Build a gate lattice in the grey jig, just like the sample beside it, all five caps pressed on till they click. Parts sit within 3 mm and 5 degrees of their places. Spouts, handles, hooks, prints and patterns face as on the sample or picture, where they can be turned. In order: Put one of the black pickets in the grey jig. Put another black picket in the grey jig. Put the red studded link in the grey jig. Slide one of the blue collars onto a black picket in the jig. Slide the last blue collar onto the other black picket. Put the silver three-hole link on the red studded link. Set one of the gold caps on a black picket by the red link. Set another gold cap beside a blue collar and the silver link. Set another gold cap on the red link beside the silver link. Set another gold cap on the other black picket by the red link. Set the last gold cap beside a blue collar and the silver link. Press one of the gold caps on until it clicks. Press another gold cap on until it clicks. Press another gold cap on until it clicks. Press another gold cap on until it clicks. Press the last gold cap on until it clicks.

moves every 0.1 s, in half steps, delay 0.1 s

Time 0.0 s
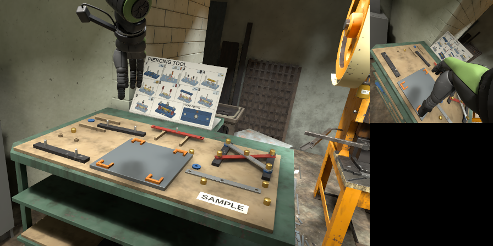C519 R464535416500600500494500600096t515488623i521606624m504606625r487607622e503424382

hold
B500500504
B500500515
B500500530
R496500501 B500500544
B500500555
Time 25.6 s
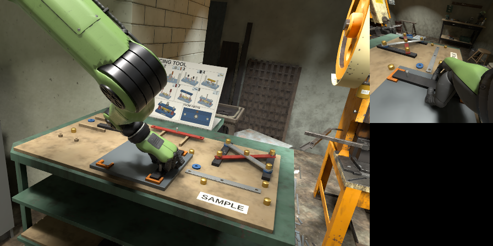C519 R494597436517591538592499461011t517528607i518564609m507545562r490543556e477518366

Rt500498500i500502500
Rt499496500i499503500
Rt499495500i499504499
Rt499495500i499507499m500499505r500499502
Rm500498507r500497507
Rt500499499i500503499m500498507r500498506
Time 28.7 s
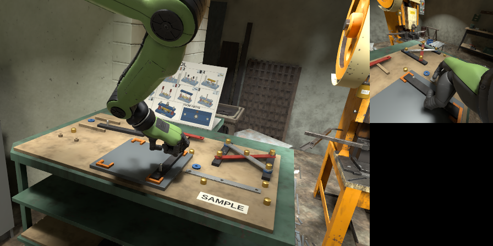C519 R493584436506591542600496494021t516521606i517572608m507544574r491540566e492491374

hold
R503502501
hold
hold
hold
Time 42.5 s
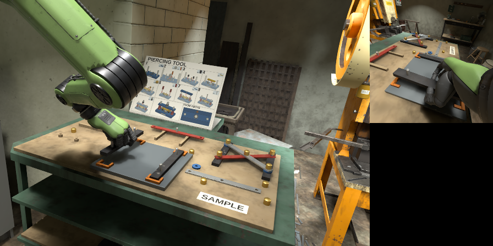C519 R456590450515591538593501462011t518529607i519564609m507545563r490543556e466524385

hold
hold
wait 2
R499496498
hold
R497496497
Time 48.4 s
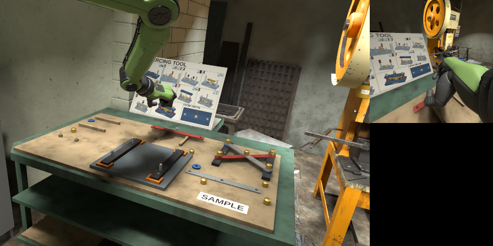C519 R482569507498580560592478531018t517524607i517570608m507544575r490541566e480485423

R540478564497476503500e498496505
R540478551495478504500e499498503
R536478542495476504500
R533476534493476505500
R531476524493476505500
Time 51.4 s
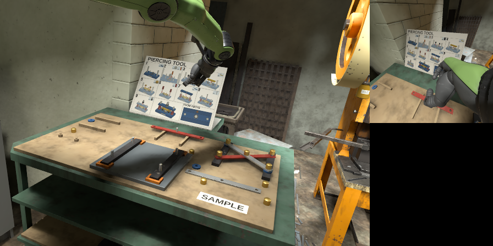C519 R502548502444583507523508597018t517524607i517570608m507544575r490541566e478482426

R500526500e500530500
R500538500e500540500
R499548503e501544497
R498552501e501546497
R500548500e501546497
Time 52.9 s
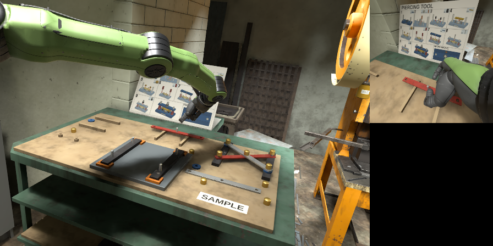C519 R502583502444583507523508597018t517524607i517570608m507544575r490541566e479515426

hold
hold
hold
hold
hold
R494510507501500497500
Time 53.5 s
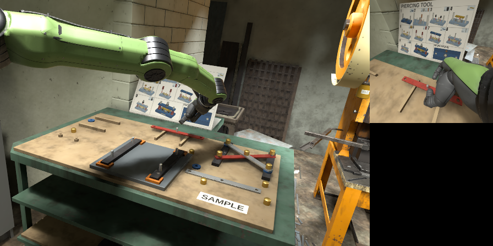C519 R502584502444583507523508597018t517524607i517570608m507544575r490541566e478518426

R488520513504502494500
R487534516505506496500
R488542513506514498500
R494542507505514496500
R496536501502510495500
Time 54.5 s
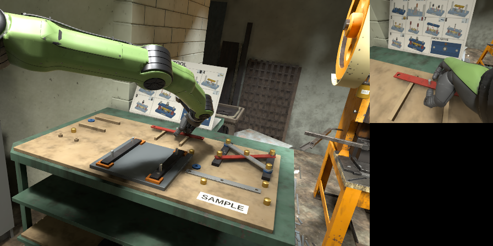C519 R499598506451585516534502594018t517524607i517570608m507544575r490541566e480522423

hold
R500500500500502500500t500505500i500495500
R500502500
Ri500495500
Ri500495500
Rt500501500i500495500
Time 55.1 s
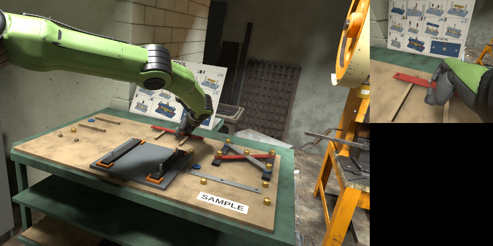C519 R499598506451585517535502594010t517529607i518564608m507544575r490541566e480522423

Rt500502500i500495500
Rt500503500i500497500
Rt500500499i500499499
R499494498501498502500t501503498i501496498m500500498r500500499
R500484500499496503500t501504498m500500497r500500497
R501468502500494504500t501505498i501494498m500500497
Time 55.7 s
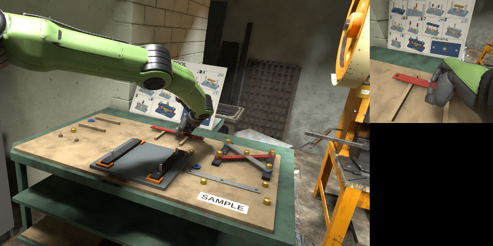C519 R499597506450585516534502594008t517530606i518561608m507544574r490541566e480522423

R498450501498488505500t500506498i501493497m500500497r500500497
R487438501498478505500t500506497i502492496m500500497r500500497
R472432500498466501500t500507496i502491495m500500497
R450446498498458501500t500508495m500500497r500500497
R427468495497454503500t500509495i501490495m500500497
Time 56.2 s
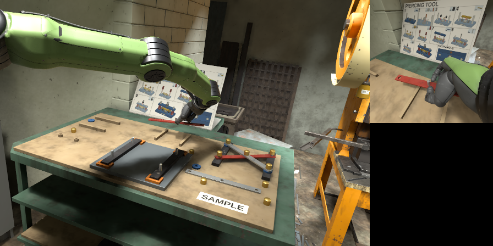C519 R497584506446584506517505598007t518530607i519560609m507544569r490541561e478517427

R412486490498452505500m500500497r500501497
R402494487498452505500t500510495i502489494m500500497
R395498486497454508500r500501498
R390498483499456507500m500501498r500501498
R391500481499458509500
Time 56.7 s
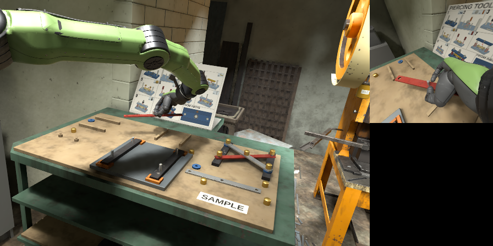C519 R473580502445581479473507596007t518531608i519560609m507544564r490542557e475511433

R390500477499458509500
R392500476499462507500
R393498476500466506500
R392500472502468506500
R393502469501472504500
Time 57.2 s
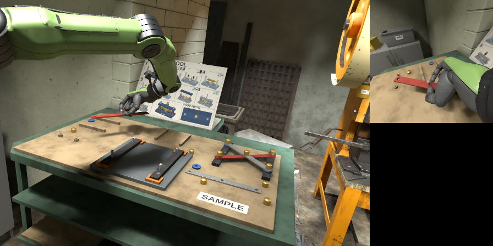C519 R443580495452577459439504579007t518530608i519560609m507545563r490543556e471505438

R400506471503478501500
R408510474506484498500
R427512479507492495500
R447512487507498495500
R471510492
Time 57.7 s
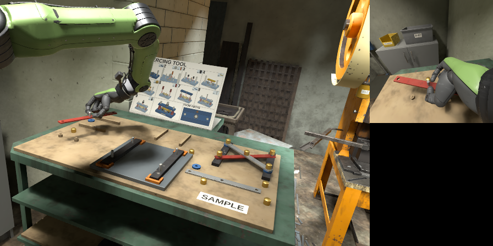C519 R418583487461579453425502566007t517530608i519560609m507545563r490543556e467499443

R491504499502500499500
R499500503500500500500
hold
hold
B500500495
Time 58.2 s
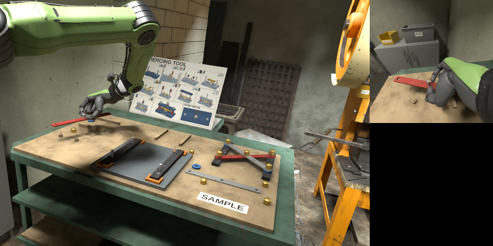C519 R414584486462580454425502566007t517530608i519560609m507545563r490543556e466498443

B500500484
B500500469
R504498499 B500500456
R504498499t502510494 B500500445
B500500436
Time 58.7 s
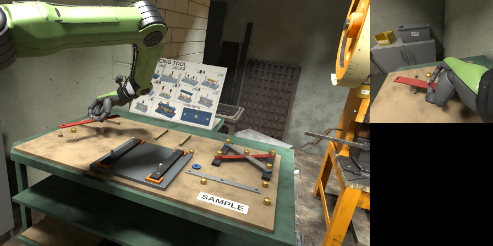C519 R425584483459580457430502572007t517530608i519560609m507545563r490543556e473498435

B500500431
R500500500 B500500428
B500500428
B500500429
B500500436
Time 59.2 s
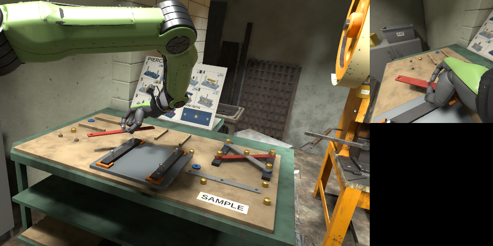C519 R457584464449580470451502587007t519531608i519560609m507545563r490543556e491498406

B500500444
R498498501 B500500455
B500500467
B500500482
R497498503
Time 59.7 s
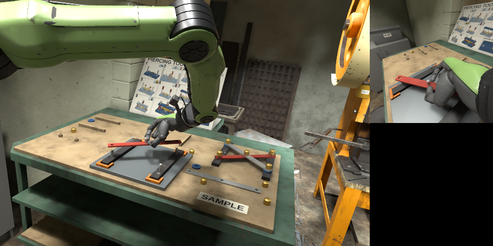C519 R477584445444580480470502595007t519531608i519560609m507545563r490543556e499498381

hold
hold
hold
hold
R497490503501500502500
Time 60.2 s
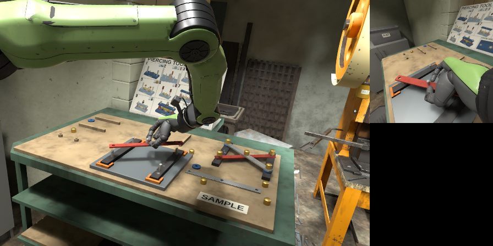C519 R478584445444580481470502596007t519531608i519560609m507545563r490543556e499498380

R494482507501498504500
R494480507501498504500
R496482506500500504500
R497488503499500503500
hold
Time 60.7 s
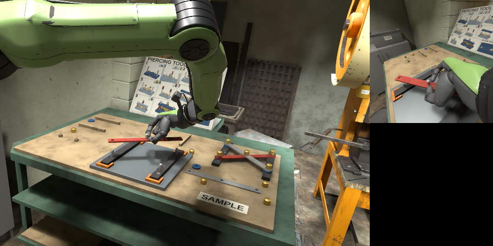C519 R477580446442579481470501595007t519531608i519560609m507545563r490543556e499497380

hold
hold
R500504500
R500516500e500518500
R500532500e500534500
R500546500e500544500
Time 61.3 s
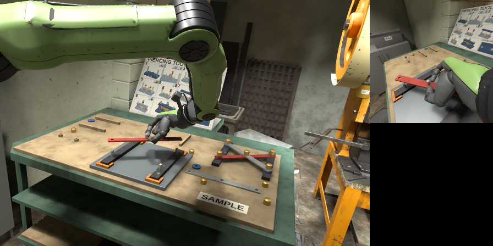C519 R477582446441579481469501595007t519531608i519560609m507545563r490543556e499499380

R500550500e500546500
R499544503e500544500
R499532503e500536500
hold
R500500500
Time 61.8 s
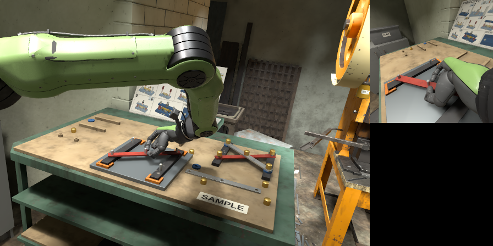C519 R477594446441579481470501595007t519531608i519560609m507545563r490543556e499511380

hold
hold
hold
Rt500506497i500494497
Rt500501500i500499500
Rt500498500i500501500
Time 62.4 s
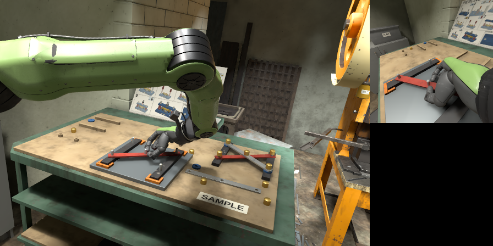C519 R477594446441579481470501595007t519531608i519561609m507545563r490543556e499511380

Rt500497500i500503500
R500500500t500495500i500505500
Rt499494500i499508499m500499505r500498504
Rt499497499m500500506r500497506
Rt499499499i499503499m500500506r500498506
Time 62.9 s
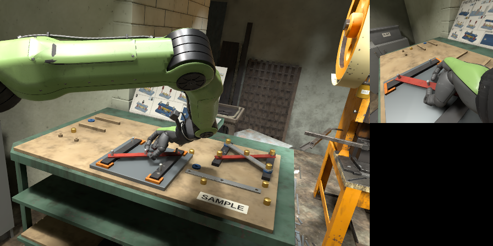C519 R477594446441579481470501595015t518525608i519566609m507545564r490542557e499511380

Ri499501499m499500506r500500506
hold
Ri499500500m500499503r500500503
Rr500500504
hold
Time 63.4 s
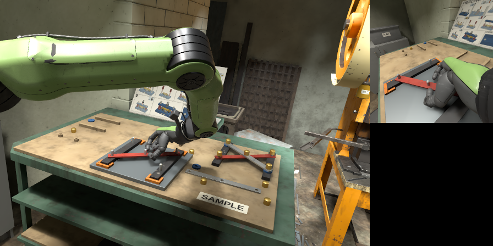C519 R477593446442579481469501595017t518524607i517569607m506544573r490540564e499511380

Rm500500501
hold
R497500499
R497490499e501490497
R499476498e501476497
R499460496r500500499e501464497
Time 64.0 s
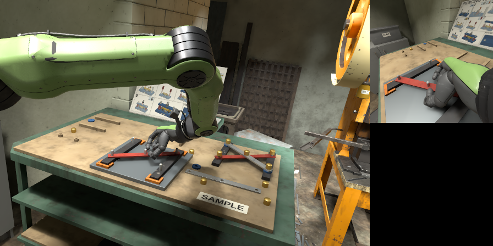C519 R477592446442579481470501595017t518524607i517569608m506544574r490540568e499510380

R499448496e500456500
R499444498e500454500
R499448498r500500499e500454500
R499454498e500456500
R499456498e500458500
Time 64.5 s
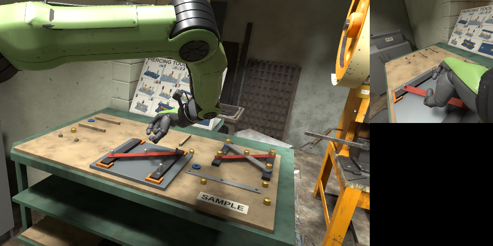C519 R477578446441578480469501595017t518524607i517569608m506544574r490540566e499498380

R499454496e500456500
R499452496e500456500
R499454498e500456500
R499456498e500458500
R497466499e501460497
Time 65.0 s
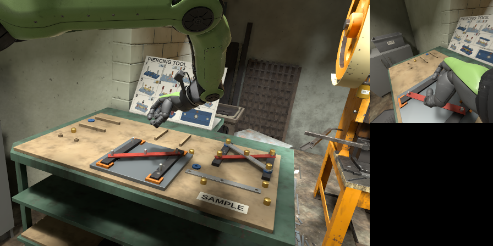C519 R477566446441578480469501595017t518524607i517569608m506544574r490540566e499485380

R497480499e501474497
R499494498
hold
hold
hold
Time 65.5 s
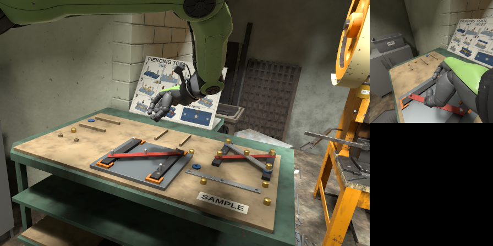C519 R477563446441579480470501595017t518524607i517569608m506544574r490540566e499480380

hold
R488504509515508500500t499496500i500504500
R478512520531518503500
R471514524538526502500
R469512530538528502500
R467510535537530500500
